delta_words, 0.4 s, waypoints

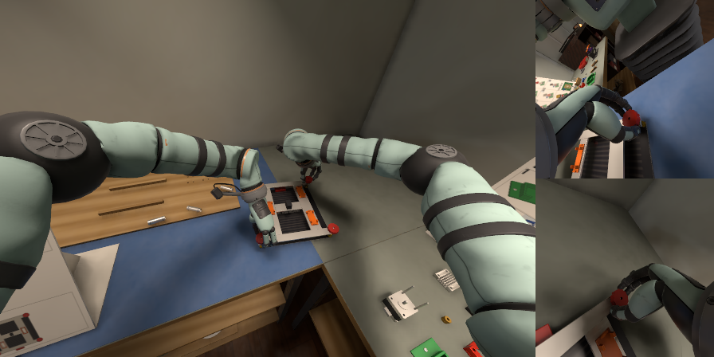R 169 434 493, 0 100 -1, 85 0 53, 27, tips 12 19 104, 20 58 105, 5 60 105. L 2 433 251, 0 100 1, -61 -1 79, 27, tips 13 -20 104, 21 -60 105, 5 -59 106. Base. Head -12 30. Camera 483, 3 67 75, 100 -4 0

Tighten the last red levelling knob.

R right 1 ccw 53 open 12t500495500i500507500m500505500 L up 1 near 1 ccw 53 tipright 1 open 12t500506500i500495500m500494500
